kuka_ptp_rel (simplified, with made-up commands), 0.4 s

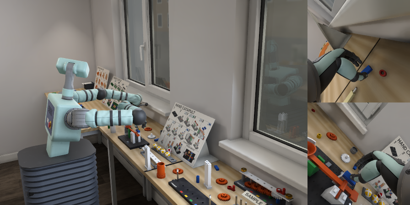R joints 92 47 -75 117 75 -100 122, 529 -40 111, 9 4 -99, 99 5 10, 26, tips 13 20 104, 18 59 105, 4 59 105. L joints 91 46 -89 45 93 -95 130, 694 387 38, 0 0 -100, -23 -97 0, 30, tips 12 -19 104, 18 -61 105, 3 -61 105. Torso joints 168. Base. Camera -231 -1771 816, 43 86 -27, 89 -46 -3

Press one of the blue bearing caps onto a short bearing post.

R: PTP_REL {A1 -0.98, A2 -0.36, A3 -0.37, A4 -0.48, A5 -1.41, A6 0.66, A7 -0.27}
R: GRIP(26.8)
L: PTP_REL {A1 -0.05, A2 -0.52, A3 0.05, A4 -0.97, A5 -0.04, A6 0.20, A7 -0.54}
L: GRIP(29.8)
